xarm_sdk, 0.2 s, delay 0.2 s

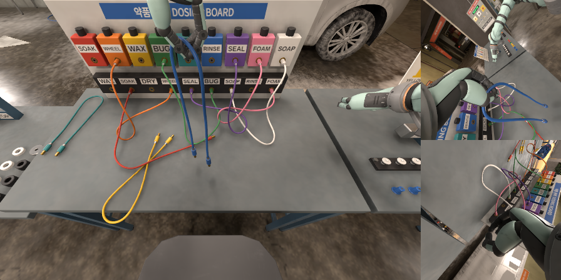R 518 -425 1014, 69 -41 -60, 31 91 -27, 0, tips 15 32 90, 16 48 92, 5 37 62. L 408 35 1210, 5 -10 -99, -27 96 -11, 0, tips 14 -39 102, 18 -45 101, 4 -33 90. Base. Head 0 45. Camera 155 -1 1329, 59 0 -81, 0 -100 0
right.set_servo_cartesian([517.7, -424.8, 1013.8, -155.7, 49.0, 179.9])
right.set_gripper_position(0)
right.move_thumb(14.7, 31.6, 90.1)
right.move_index(15.7, 47.7, 91.6)
right.move_middle(5.4, 36.6, 62.4)
left.set_servo_cartesian([408.5, 35.1, 1210.4, -173.9, 1.2, -164.1])
left.set_gripper_position(0)
left.move_thumb(13.6, -38.7, 101.8)
left.move_index(17.8, -45.1, 100.8)
left.move_middle(4.2, -32.8, 90.1)
base.move(0.0, 0.0, 0.0)
head.move(0.0, 45.0)

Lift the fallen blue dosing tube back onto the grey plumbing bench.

right.set_servo_cartesian([517.5, -425.1, 1013.7, -155.6, 49.1, 179.9])
right.move_thumb(14.7, 30.8, 90.3)
right.move_index(15.7, 47.9, 91.7)
right.move_middle(5.3, 36.7, 62.9)
left.set_servo_cartesian([399.9, -99.0, 1196.4, -179.3, 1.1, -170.4])
left.move_thumb(16.1, -47.9, 97.4)
left.move_index(17.1, -37.7, 97.3)
left.move_middle(4.1, -31.5, 89.0)
base.move(-0.1, 0.0, 0.0)
